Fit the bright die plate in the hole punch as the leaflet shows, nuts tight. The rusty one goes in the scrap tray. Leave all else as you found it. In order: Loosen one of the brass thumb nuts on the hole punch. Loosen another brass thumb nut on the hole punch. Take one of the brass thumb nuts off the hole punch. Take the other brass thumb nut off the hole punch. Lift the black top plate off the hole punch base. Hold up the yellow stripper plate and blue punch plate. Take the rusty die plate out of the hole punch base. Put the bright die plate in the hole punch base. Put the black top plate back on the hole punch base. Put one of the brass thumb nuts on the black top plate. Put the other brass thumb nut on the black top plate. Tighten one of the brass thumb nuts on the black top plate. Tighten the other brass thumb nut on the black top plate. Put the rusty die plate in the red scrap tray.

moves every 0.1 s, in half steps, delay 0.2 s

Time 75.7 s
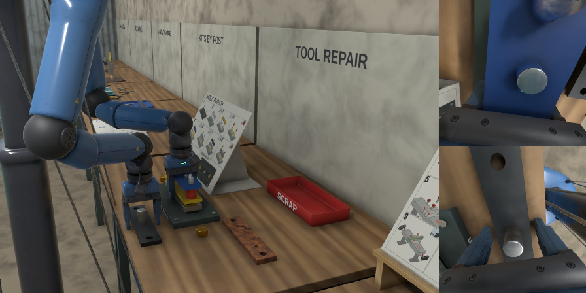C518 R450645521500600500406500465073e421560452 L476639556500600500407500464058e404571590

R499500498500500500460
R500500500500500500490
R500500500500500500490
R500500500500500500490 L500490500
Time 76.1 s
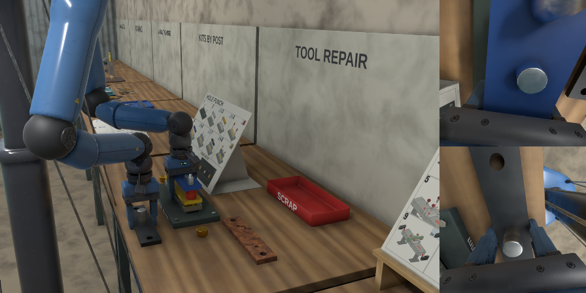C518 R450645521500600500406500465054e421560452 L476638555500600500407500464058e404571590

hold
hold
hold
hold
hold
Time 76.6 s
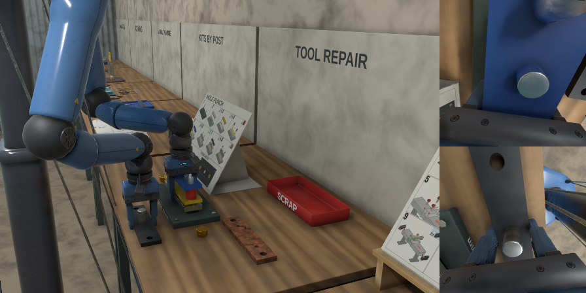C518 R450645521500600500406500465054e421560452 L476639556500600501407500464058e405571590

L499500498499500498516
hold
hold
hold
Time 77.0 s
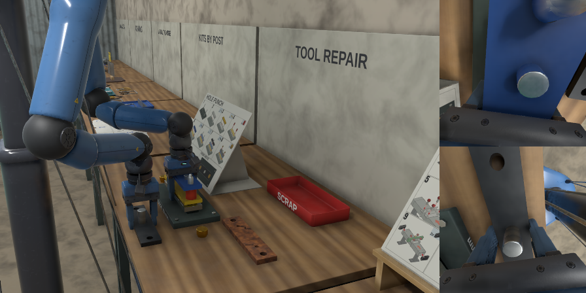C518 R450645521500600500406500465054e421560452 L476639556500600501407500464058e405571590

hold
hold
L498492501
L498476501
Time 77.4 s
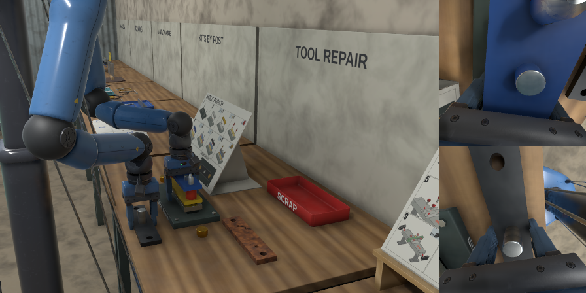C518 R450645521500600500406500465054e421560452 L476639555500600500407500464074e405571590

R499492498 L500450500
R499476498 L500422500
R500444500 L500406503500494500500
R501412504 L496406508500484500500
